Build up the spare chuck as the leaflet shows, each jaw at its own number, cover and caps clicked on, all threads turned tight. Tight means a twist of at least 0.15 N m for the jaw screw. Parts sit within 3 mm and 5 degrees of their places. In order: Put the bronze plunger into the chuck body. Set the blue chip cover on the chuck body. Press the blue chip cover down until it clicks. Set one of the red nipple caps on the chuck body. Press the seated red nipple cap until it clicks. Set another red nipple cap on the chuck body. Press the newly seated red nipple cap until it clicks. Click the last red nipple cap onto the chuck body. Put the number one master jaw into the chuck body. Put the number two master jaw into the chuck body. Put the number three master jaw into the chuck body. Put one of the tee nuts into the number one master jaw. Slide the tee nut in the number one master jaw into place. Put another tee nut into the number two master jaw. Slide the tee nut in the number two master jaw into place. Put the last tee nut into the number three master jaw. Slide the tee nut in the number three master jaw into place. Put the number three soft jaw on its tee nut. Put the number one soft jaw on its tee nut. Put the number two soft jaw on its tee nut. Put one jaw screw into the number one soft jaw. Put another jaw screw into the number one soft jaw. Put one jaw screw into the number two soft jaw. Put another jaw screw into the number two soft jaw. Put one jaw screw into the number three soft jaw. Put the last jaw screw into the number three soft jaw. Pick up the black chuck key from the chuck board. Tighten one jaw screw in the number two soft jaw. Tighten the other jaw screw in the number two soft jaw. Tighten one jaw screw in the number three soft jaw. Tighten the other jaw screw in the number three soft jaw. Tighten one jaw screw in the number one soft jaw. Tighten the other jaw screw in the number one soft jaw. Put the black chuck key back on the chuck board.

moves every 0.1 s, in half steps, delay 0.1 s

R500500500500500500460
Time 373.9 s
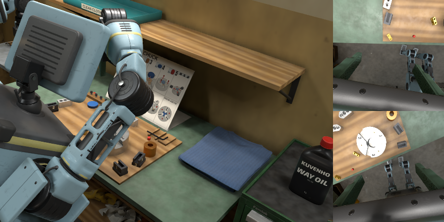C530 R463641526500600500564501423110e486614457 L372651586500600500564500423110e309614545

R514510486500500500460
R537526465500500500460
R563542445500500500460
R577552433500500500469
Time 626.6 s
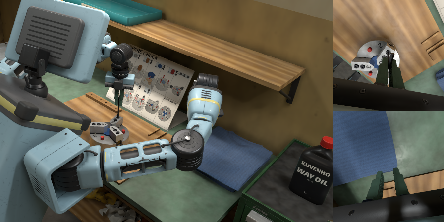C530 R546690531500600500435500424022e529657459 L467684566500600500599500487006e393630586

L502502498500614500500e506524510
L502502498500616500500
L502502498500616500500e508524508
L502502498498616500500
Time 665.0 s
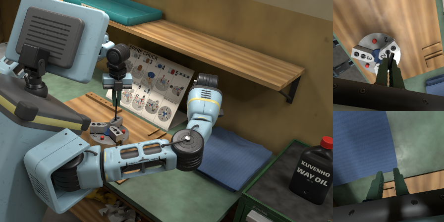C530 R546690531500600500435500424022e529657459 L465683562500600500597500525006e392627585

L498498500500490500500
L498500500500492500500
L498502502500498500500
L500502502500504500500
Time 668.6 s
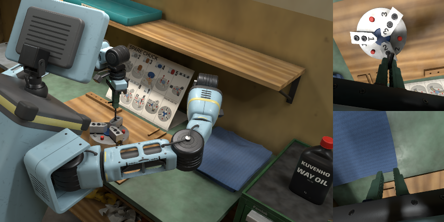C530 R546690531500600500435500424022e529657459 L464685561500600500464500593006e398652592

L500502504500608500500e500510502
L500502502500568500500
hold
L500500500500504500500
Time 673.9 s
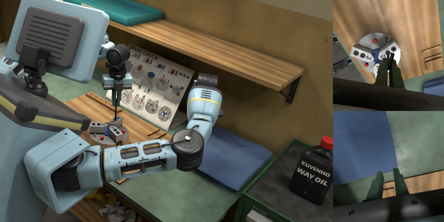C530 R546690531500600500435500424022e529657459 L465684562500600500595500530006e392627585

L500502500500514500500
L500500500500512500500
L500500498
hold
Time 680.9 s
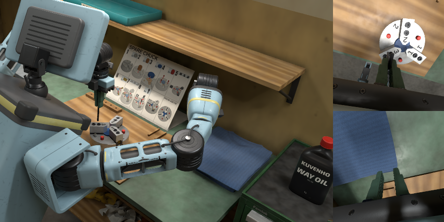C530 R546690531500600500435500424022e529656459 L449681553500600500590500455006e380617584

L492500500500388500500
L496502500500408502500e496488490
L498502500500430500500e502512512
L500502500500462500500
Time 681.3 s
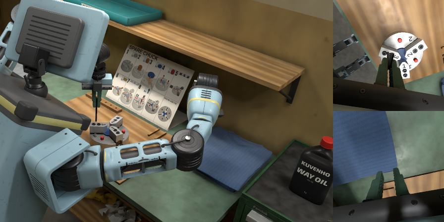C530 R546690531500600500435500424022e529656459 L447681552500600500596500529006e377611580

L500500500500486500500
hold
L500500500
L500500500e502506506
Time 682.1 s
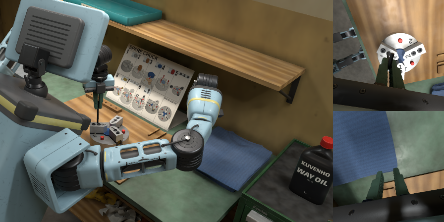C530 R546691531500600500435500424022e529657459 L449682550499600503592500539006e380615582

L504500498500502500500e508514508
L500502500e504514510
L498504500e502516512
L498508500e504518512
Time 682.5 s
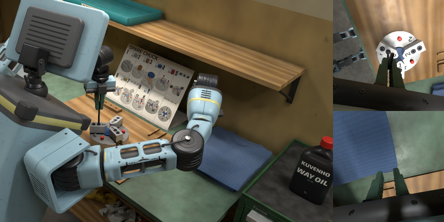C530 R546690531500600500435500424022e529656459 L450682550499600503592500538006e383618583

L500506500500510500500e506524516
L500504500500520500500e508530520
L502504500500516500500
L500504500
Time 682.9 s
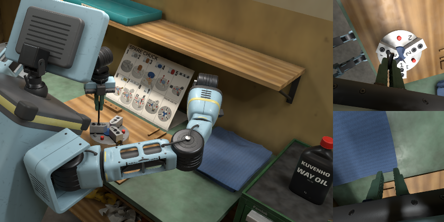C530 R546690531500600500435500424022e529656459 L450683550499600503595500530006e384623587

L500500500500502500500
L500500500
L500500500500506500500
L502500500500542500500
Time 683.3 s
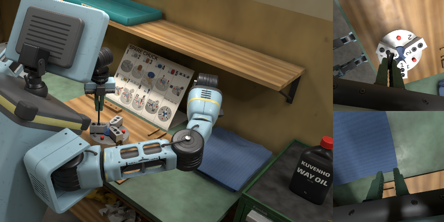C530 R546690531500600500435500424022e529656459 L450683550499600503596500528006e384624587

L502500500500584500500
L502502498500606500500
L502502498498612500500e506532516
L502502498498612500500
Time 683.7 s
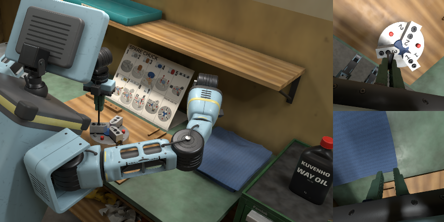C530 R546691531500600500435500424022e529656459 L450683550501600503594500467006e385629590

L502502498500612500500
L502502498500612500500e506532514
L500502498498610500500
L500502498500610500500
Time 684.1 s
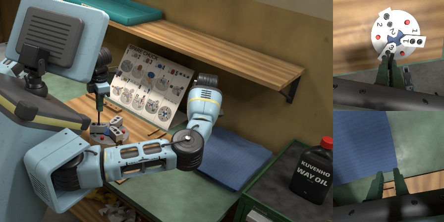C530 R546690531500600500435500424022e529656459 L450684549503600501538500407006e387636593

L500502498500612500500e506526508
L500502496500612500500
L500502498500612500500
L498502498500612500500
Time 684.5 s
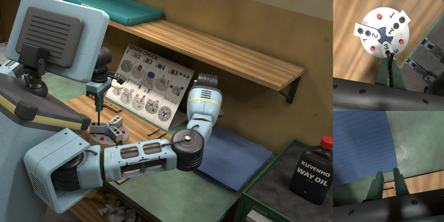C530 R546691531500600500435500424022e529656459 L450684549503600499456500410006e388642595

L498502498498612500500e508526504
L498502498500612500500
L498502498500612500500
L498500500498610500500e508522502
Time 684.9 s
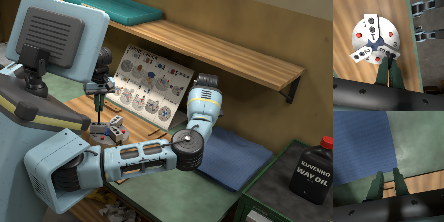C530 R546690531500600500435500424022e529657459 L450684549501600498404500472006e391649596

L498502500498612500500
L498502500500612498500
L498502500500610498500e512522498
L500500502500610500500e502496498
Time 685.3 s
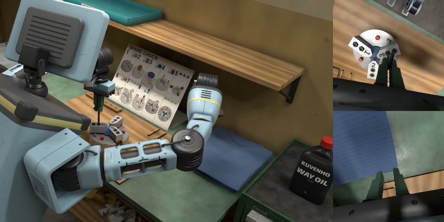C530 R546690531500600500435500424022e529657459 L449684549498600498415500553006e393654596

L500500502500608500500e500490498
L500500502498606500500e502504500
L498502502500606500500e500492498
L500502502500606500500e496488500
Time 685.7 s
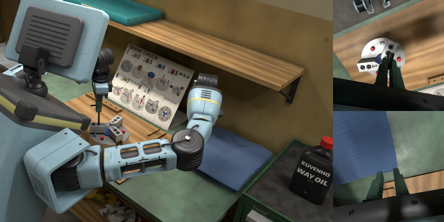C530 R546690531500600500435500424022e529656459 L449684549497600499480500598006e394654595

L500502502500608500500
L500502502500578500500
L500502502500534500500
hold
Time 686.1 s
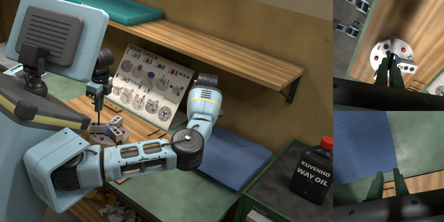C530 R546691531500600500435500424022e529656459 L449684550497600502543500590006e395654595

hold
L500494500500498500500e498486498
L500486500500494500500e494476498
L500484500500482500500e494478498
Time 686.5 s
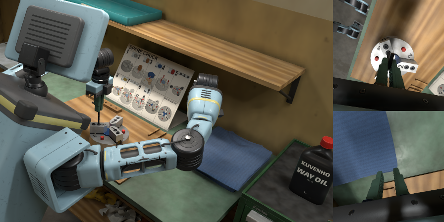C530 R547690531500600500435500424022e529656459 L449683550497600502543500590006e394654595

L500490500500466500500e496484498
L500494498500432500500e496484498
L500498498500400500500
L500502498500384500500e488478500
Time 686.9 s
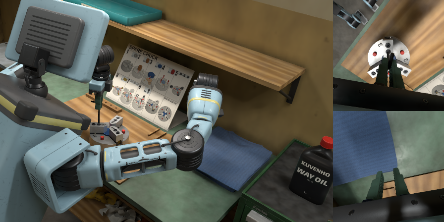C530 R546690531500600500435500424022e529656459 L449682549497600500506500600006e393650595

L500500498500382500500
L500500498500382500500e486472498
L502500498500382500500
L502500498500380500500e484468496
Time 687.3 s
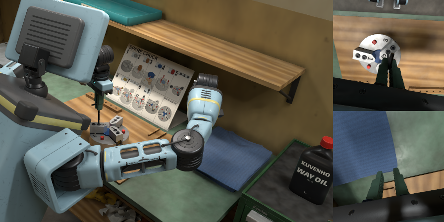C530 R546690531500600500435500424022e529656459 L449682549498600498427500568006e390645595

L502500498500380500500
L502500500500382500500e486470494
L502500500500382502500
L502500500500380502500e486466490
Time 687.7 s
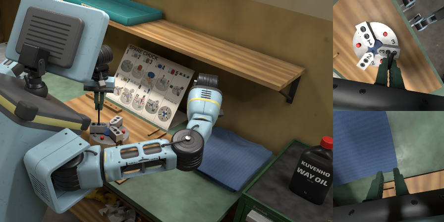C530 R546690531500600500435500424022e529656459 L450682549501600497401500485006e387638594

L502500500500380500500
L502498502500380500500e486464488
L502498502500382500500
L502500502500380500500e488460482
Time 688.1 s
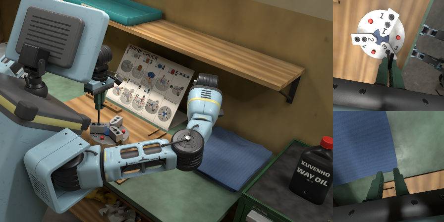C530 R546690531500600500435500424022e529656459 L450682549502600498450500413006e384631591

L500502502500380500500
L500500502500382500500e490460476
L498500502500382500500
L498498502500380500500e493460470
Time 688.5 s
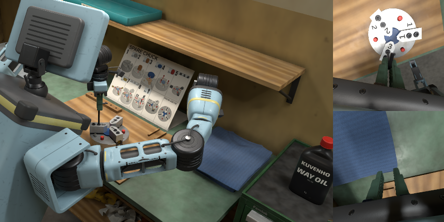C530 R546691531500600500435500424022e529656459 L450682549503600501536500407006e382622587

L498500502500382500500
L498500502500380500500e495460464
L498500500500386500500
L498500500500406500500e502490488
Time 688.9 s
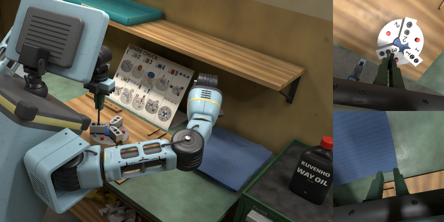C530 R546691531500600500435500424022e529656459 L450682550501600503596500471006e381614580

L500504500500432500500e508518514
L500506502500462500500e508524520
L500508502e506520516
L500506500500506500500e506518514
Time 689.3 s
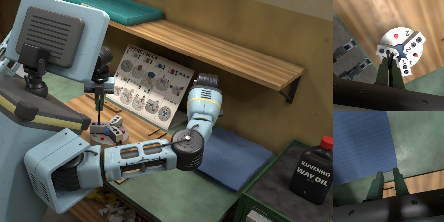C530 R547690532500600500435500424022e529656459 L450683550500600503599500512006e382615581

L500502498500514500500e506518514
L500502500500510500500
L500502500500504500500
hold
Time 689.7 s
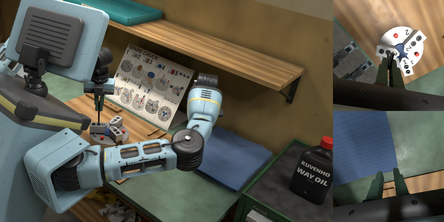C530 R546690531500600500435500424022e529656459 L450684550500600503600500506006e383618583

hold
L502500500500548500500e506528520
L502500500500598500500
L502502500498614500500e507542528
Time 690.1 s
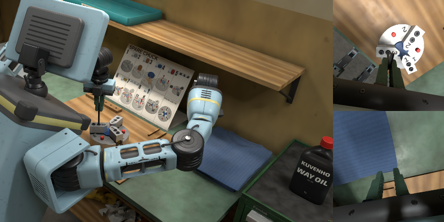C530 R546690531500600500435500424022e529656459 L450684550501600503598500481006e383620585

L502502498498614500500
L502502498500616500500
L502502498500616500500e508534516
L500502496500616500500
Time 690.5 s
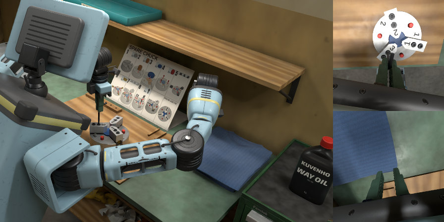C530 R546690531500600500435500424022e529656459 L450684549502600502549500413006e385630590

L500502496500616498500e506532514
L500502498498616500500
L500502498498616500500e508534512
L500502498500616500500
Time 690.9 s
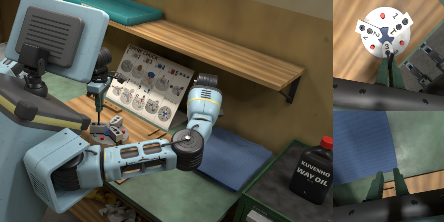C530 R546690531500600500435500424022e529656459 L450684549503600499465500406006e386637594

L498502498500616498500
L498502498500616500500e510528506
L498502498500616500500
L498502498500616500500e512524502
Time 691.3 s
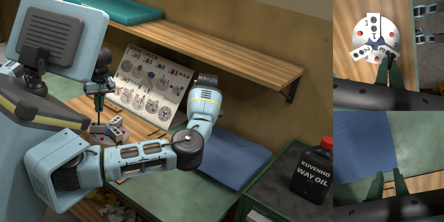C530 R546690531500600500435500424022e529656459 L450684549501600497406500466006e389644595

L498502500498616500500
L498502500498616500500
L498502502498616500500e512524500
L498502502500616500500
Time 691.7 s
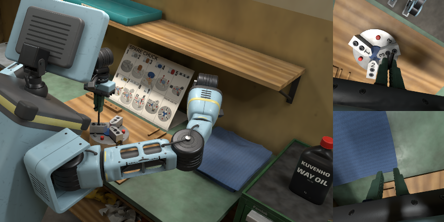C530 R546691531500600500435500424022e529656459 L449684549498600497414500551006e392650596

L498502500500616498500
L500502502500614498500e510516498
L500502502498616500500
L500500502500616500500
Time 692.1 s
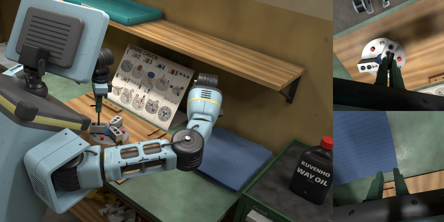C530 R546690531500600500435500424022e529657459 L449684549497600500483500598006e394654595

L502500502500608500500
L502502502500566500500
L500500500500524500500
hold
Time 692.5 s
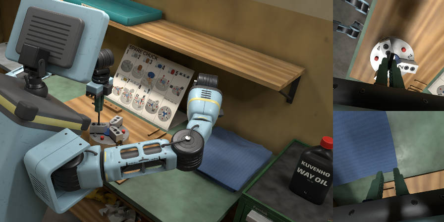C530 R546690531500600500435500424022e529657459 L449685550497600501543500590006e396658595

L500500500
Le498492500
L500494500500498500500e494482502
L500486500500494500500e492476500
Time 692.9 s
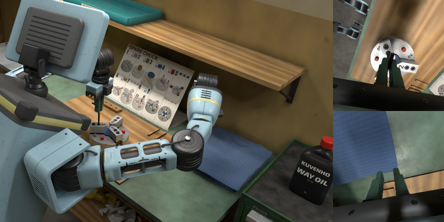C530 R546691531500600500435500424022e529657459 L449685550497600502544500590006e396658595

L500486500500484500500e494482500
L500492500500468500500e496488500
L500494498500432500500e494484500
L500498498500398500500
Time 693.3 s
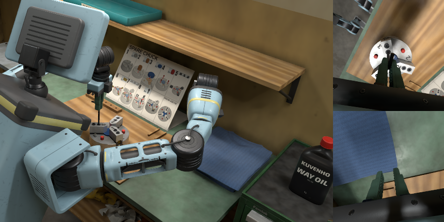C530 R547690531500600500435500424022e529657459 L449682550497600501525500597006e395654595

L498502498500384500500e488482502
L500500498500382500500
L500498498500382500500e486474500
L502500498500382500500
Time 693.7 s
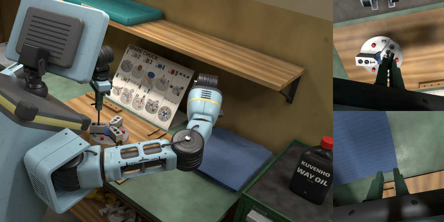C530 R547691531500600500435500424022e529657459 L449682549497600498443500582006e393650595

L502500498500380500500e488474498
L502500498500380500500e484470498
L502500500500382500500
L502500500498382502500e486472496
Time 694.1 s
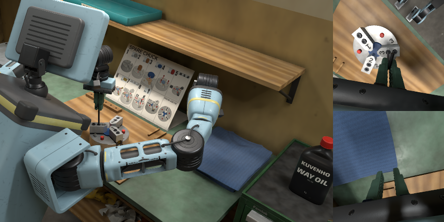C530 R546691531500600500435500424022e529656459 L450682549500600497400500507006e389644595

L502500500500382502500
L502500500500380500500e486462490
L502500500500380500500
L502498502500380500500
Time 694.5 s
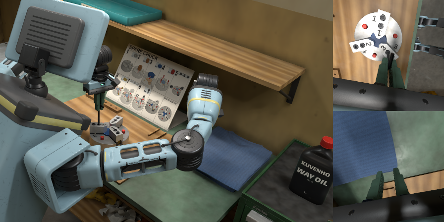C530 R547690531500600500435500424022e529656459 L450682549502600498432500426006e386637594

L500500502500382500500e492464484
L500500502500382500500
L500500502500380500500e492462480
L500500502500380500500
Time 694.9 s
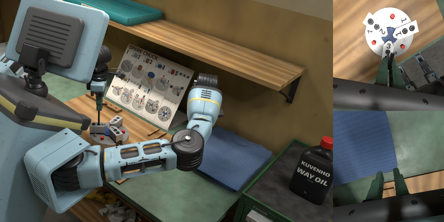C530 R546691531500600500435500424022e529656459 L450682549503600500515500401006e384629591

L500500502500380500500e494462476
L498500502500382500500
L498500502500382500500e493460472
L498500502500384500500
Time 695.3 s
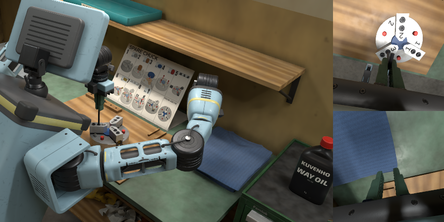C530 R546690531500600500435500424022e529657459 L450682549502600503586500450006e383621586

L498500502500404500500e502492494
L498504500500432500500e506522516
L500506502500464500500e508530520
L500508500
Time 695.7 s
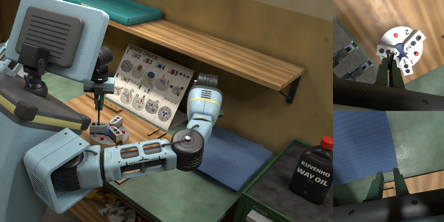C530 R546691531500600500435500424022e529656459 L450683550500600503599500510006e383619584

L500506500500506500500e504518512
L500502498500514500500e504522514
L500502500
hold
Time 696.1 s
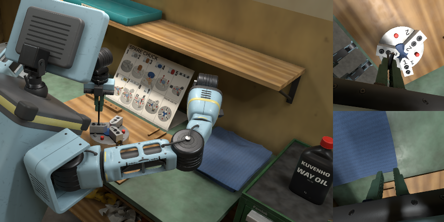C530 R546691531500600500435500424022e529657459 L450684550500600503600500506006e384624587

hold
hold
L502500500500550500500e508538522
L502500500500598500500
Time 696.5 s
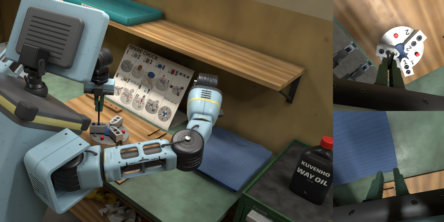C530 R546690531500600500435500424022e529657459 L450684550500600504600500502006e384624587

L502502500498614500500
L502502498498614500500
L502502498500608500500e502528514
L502502498500602500500e502518508
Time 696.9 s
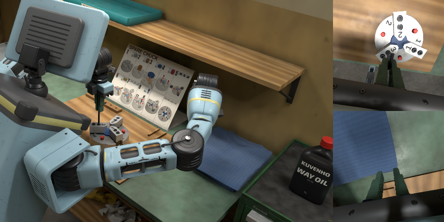C530 R546690531500600500435500424022e529656459 L450684550502600502567500426006e387635593

L500502496500606500500e502514506
L500502496500612498500
L500502498500614500500
L500502498498614500500e508532508
